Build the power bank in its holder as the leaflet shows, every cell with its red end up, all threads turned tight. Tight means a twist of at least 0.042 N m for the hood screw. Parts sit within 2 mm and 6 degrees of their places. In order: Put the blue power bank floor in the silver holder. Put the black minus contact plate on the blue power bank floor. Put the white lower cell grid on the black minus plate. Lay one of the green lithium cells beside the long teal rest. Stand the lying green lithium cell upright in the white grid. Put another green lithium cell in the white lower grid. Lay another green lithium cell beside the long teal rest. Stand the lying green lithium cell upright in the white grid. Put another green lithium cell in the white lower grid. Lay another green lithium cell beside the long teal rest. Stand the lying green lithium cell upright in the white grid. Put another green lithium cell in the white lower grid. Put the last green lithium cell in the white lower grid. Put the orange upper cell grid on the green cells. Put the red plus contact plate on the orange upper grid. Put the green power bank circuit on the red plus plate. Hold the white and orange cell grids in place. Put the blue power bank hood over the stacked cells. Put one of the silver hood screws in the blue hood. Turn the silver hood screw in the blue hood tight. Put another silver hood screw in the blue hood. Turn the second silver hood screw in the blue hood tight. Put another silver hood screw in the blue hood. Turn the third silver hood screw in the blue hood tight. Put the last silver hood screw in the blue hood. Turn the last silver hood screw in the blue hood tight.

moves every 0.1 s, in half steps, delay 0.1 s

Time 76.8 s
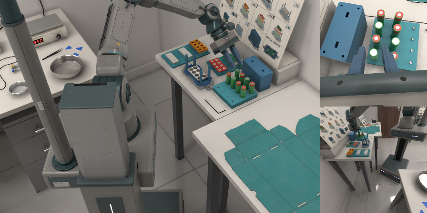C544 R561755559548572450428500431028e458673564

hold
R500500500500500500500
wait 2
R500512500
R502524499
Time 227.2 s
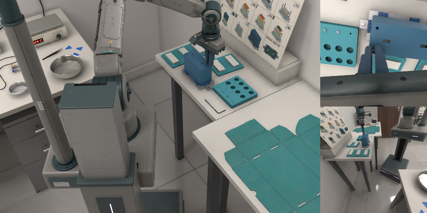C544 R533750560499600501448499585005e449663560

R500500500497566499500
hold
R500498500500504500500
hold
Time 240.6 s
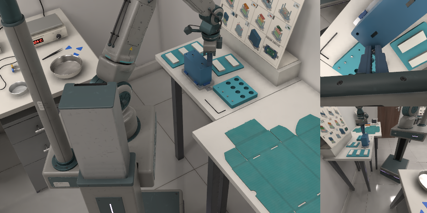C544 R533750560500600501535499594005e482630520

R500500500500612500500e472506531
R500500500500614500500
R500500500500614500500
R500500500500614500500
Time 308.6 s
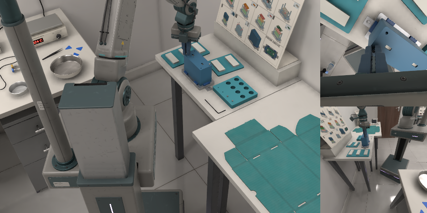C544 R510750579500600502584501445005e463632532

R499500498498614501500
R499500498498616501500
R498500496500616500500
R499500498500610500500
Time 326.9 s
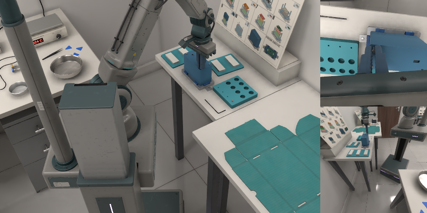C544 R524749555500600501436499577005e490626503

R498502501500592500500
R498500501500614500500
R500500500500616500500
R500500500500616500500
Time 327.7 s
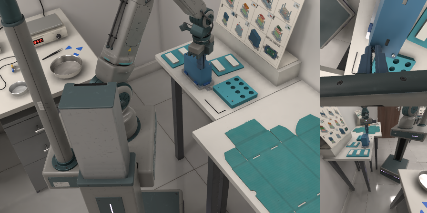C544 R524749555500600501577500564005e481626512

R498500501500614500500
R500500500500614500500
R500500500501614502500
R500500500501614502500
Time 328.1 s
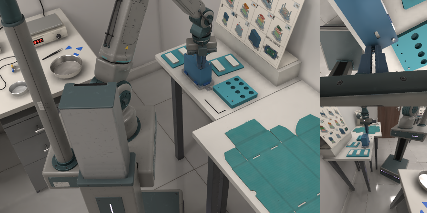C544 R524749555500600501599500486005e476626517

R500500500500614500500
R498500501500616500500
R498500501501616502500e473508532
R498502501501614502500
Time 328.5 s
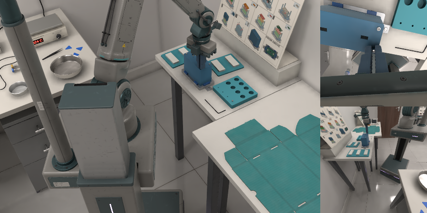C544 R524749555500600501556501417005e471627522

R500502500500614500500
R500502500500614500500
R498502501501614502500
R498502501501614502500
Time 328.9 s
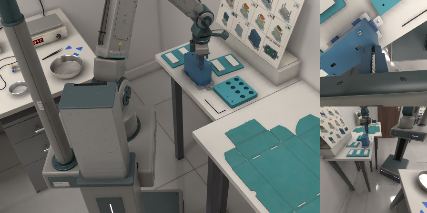C544 R524749555500600501476501403005e465629529

R498502501498614501500
R500502500498616501500
R500502500500616500500
R500502500500614500500
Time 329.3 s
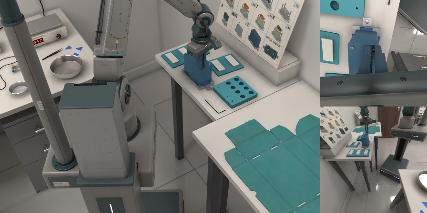C544 R524749555500600501412500453005e460633535

R500502500500614500500
R500502500500614500500
R500502500500614500500
R501502502500616500500
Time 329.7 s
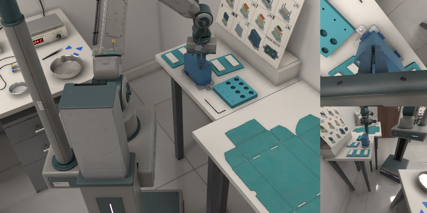C544 R524749555500600501406499533005e454639542

R501502502500616500500
R501502502500614500500
R501502502500606500500e472542535
R499502503500568500500
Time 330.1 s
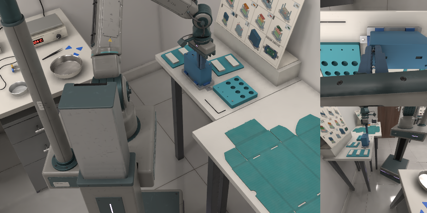C544 R524749555500600501460499592005e448646549

R498502501500526500500
hold
R501502502
R501502502500492500510
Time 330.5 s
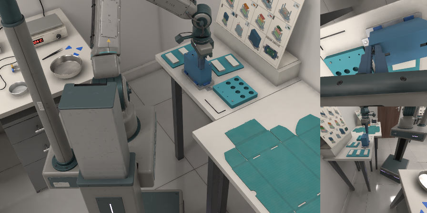C544 R524749555500600501471499596005e447648551

R501502502500454500507
R500502500500410500500
R501498497500388500500
R499498498500386500500
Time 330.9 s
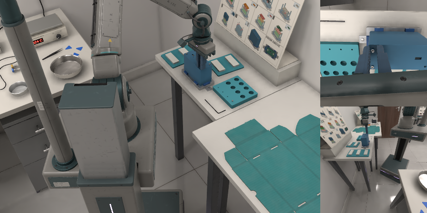C544 R524749555500600501426499568012e450643546

R500500500500386500500
R500500500500384500500
R500500500500384500500
R500500500500384500500e526476470
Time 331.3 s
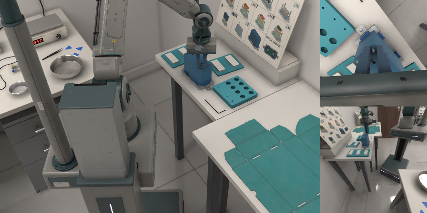C544 R524749556500600501400500491012e457636538

R500500500500386500500
R500500500500386500500
R500500500500386500500
R500498500500386500500
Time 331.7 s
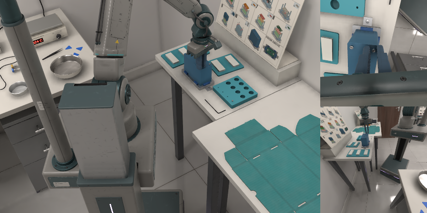C544 R524750555500600500440500420012e463632532

R500498500500384500500
R500500500500384500500
R500500500500386500500
R500500500500386500500
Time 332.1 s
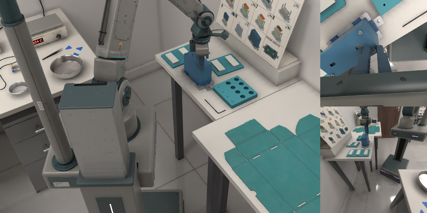C544 R524749555500600500519500402012e469628526

R500500500500386500500
R500500500500386500500
R500500500500386500500
R500500500500384500500
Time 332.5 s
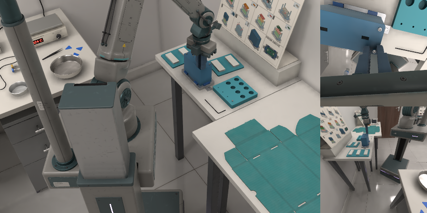C544 R524749556500600500586500448012e474627520

R500500500500384500500
R500500500500386500500
R500500500500386500500
R500500500500386500500
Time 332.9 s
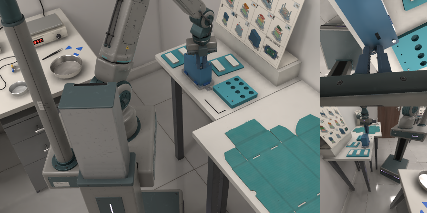C544 R524749555500600500596500529012e479626515

R500500500500386500500e518498481
R500500500500386500500
R500500500500384500500
R500500500500384500500
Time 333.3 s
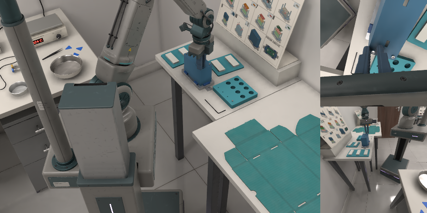C544 R524749555500600500542500591012e484626510

R500500500500386500500
R500500500500386500500
R500500500502386499500
R500500500502392499500
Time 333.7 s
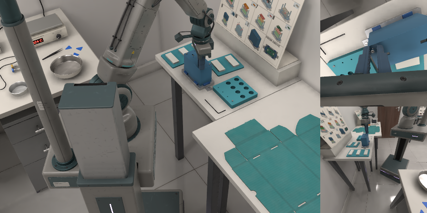C544 R524749555500600501461499592012e489626505

R500500500500432500500
R500500500500474500500
hold
hold
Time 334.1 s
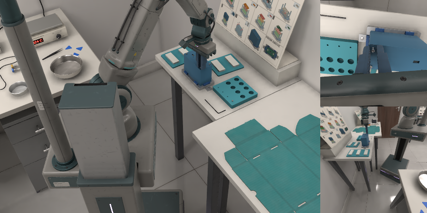C544 R524749555500600501435499576012e491627503

R500500500500548500488
R500500500500594500500
R498500501500614500500
R499500503501616502500
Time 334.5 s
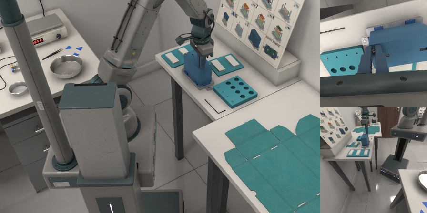C544 R524749555500600501482499598005e488626506

R499500503501616502500
R499500503500616500500
R499500503500616500500
R499500503502616499500
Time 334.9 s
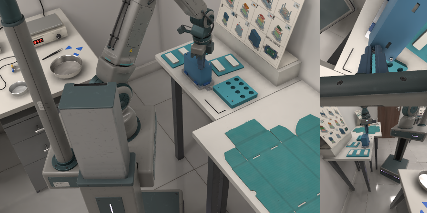C544 R524750555500600500562500579005e483626511

R499500503503616501500
R500500504501616502500e473502528
R500500504501616502500
R500500504500614500500
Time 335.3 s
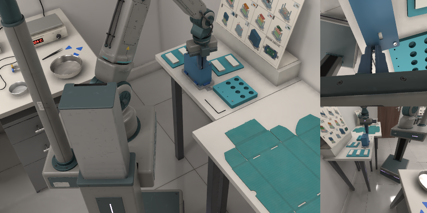C544 R524749555499600501600500507005e478626516

R500500504502614499500
R500500504502616499500
R499500503500616500500
R499500503501616502500
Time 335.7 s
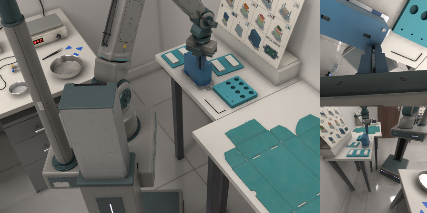C544 R524750555500600500572500431005e472627521

R499500503503616501500
R501500502502616499500
R501500502500616500500
R501500502501616502500
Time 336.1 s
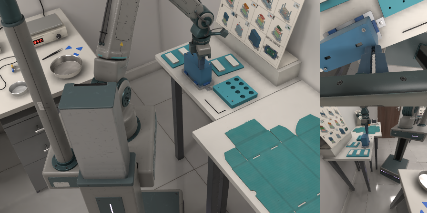C544 R524750555500600501497501400005e467629527

R501500502501614502500
R501500502500614500500e469518537
R500500500500614500500
R500500500500616500500
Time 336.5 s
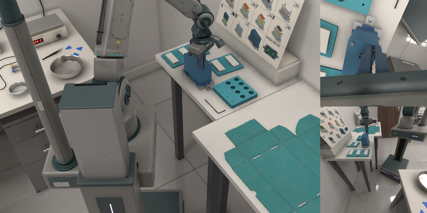C544 R524750555500600501424500435005e461633534

R500500500500616500500
R500500500500614500500
R500500500500614500500
R500500500500614500500
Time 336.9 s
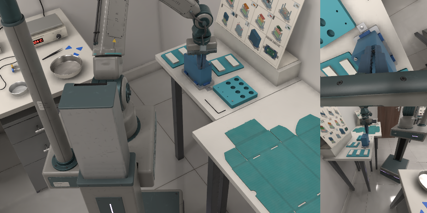C544 R524750556500600501401500513005e455638541

R500500500500614500500
R500500500500616500500
R500500500500616500500
R500500500501606502500e474540534
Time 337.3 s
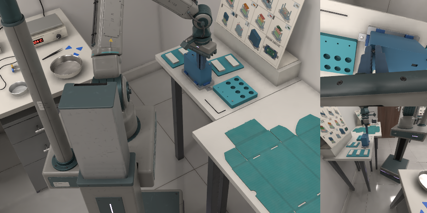C544 R524750555500600501444499583005e449645548

R498500501501568502500
hold
R498500501500504500500
hold
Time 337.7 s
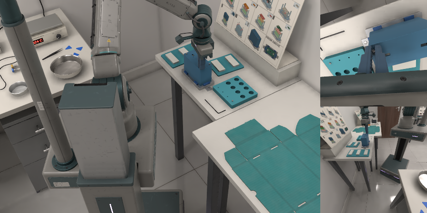C544 R524750555500600501472499596005e447648551

hold
R498500501500452500510
R498500501500406500506
R500500500500384500500
R502498499499384498500
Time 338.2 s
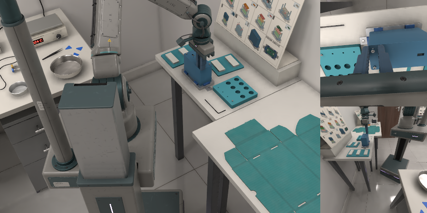C544 R524750556500600501434499576011e450643547

R500498500499384498500
R500500500500384500500
R502500499500386500500
R500500500500386500500
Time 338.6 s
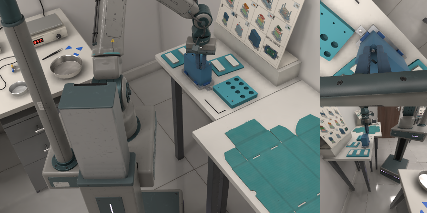C544 R524750556500600501400500501011e457636539

R498498501500384500500
R500498500500384500500e526480470
R502500499500386500500
R500500500500386500500
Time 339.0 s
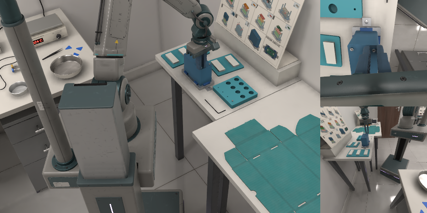C544 R524750556500600501432501426011e462632532

R500500500500386500500
R500498500502386499500
R500500500502386499500
R500500500499384498500
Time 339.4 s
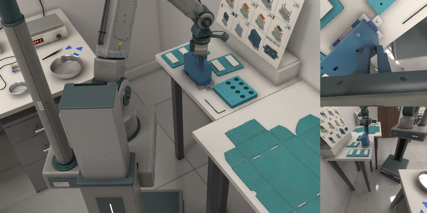C544 R524750556500600501509502400011e469628525

R500500500499384498500
R500498500500386500500
R499498498500386500500
R500500500499386498500
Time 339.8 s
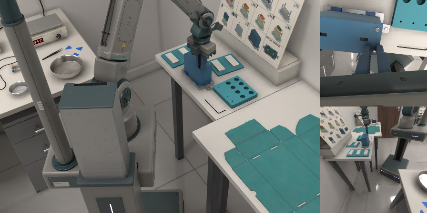C544 R524749555500600501580501440011e474627520

R498500501499386498500
R500500500500386500500
R500500500500384500500
R500500500500384500500
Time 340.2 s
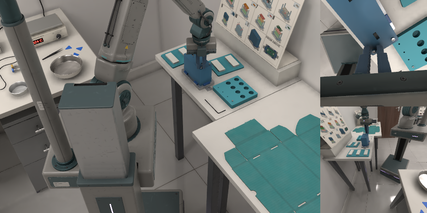C544 R524750555500600501598500519011e479626514

R500500500499386498500
R500500500499386498500
R500500500500386500500
R500500500500386500500e518500483
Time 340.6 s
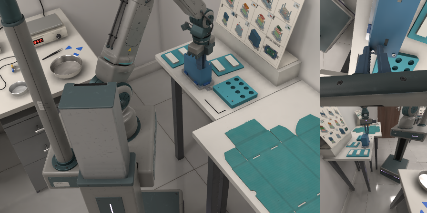C544 R524750555500600501552499586011e484626510

R500500500500386500500
R498500501499384498500
R500500500499384498500
R500500500500394500500
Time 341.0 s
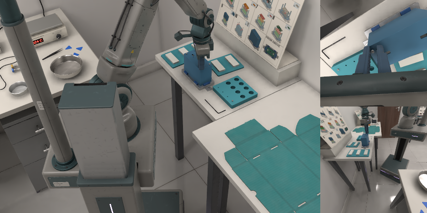C544 R524749555500600501471499596011e488626506

R500500500500432500500
hold
R500500500500496500500
hold
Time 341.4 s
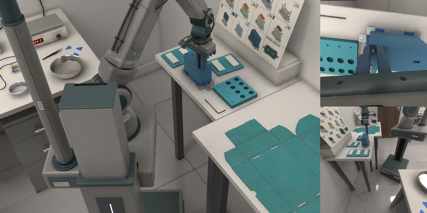C544 R524749555500600501435500576011e490627504

hold
R500500500500548500489
R500500500500594500500
R499498503503614501500
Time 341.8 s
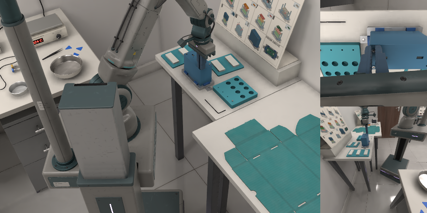C544 R524750555500600500463500593005e488626506

R499498503503616501500
R499498503500616500500
R499498503500614500500
R499500503500614500500
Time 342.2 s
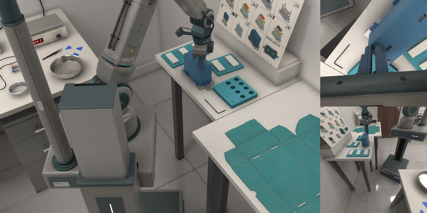C544 R524750555500600500544499590005e484626510

R499500503502616499500
R499500503502616499500
R500498504503616501500
R500498504503616501500
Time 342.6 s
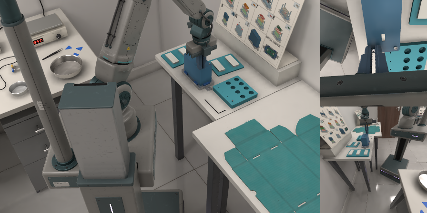C544 R524750555500600501596499528005e479626515

R500500504502616499500
R499500503500616500500
R499500503501616502500
R499500503503614501500e472508531
